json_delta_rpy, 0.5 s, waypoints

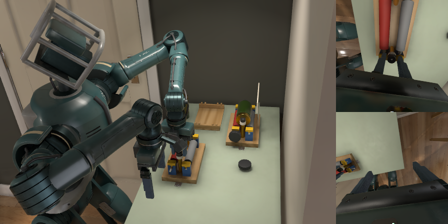R 363 -201 270, 0 -1 -100, 0 -100 1, 110. L 349 112 113, 0 0 -100, 99 -14 0, 32. Base. Camera 635 -919 957, -25 81 -53, 97 23 -9

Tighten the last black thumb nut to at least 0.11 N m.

{"right": {"position": {"x": -0.1, "y": -0.3, "z": -0.2}, "rotation": {"roll": 0.5, "pitch": 0.0, "yaw": 0.0}}, "left": {"position": {"x": -0.1, "y": -0.5, "z": -0.2}, "rotation": {"roll": 0.0, "pitch": 0.0, "yaw": -0.3}, "grip": 0.12}, "base": {"forward": -0.5, "left": 0.3, "turn_left": 0.0}}
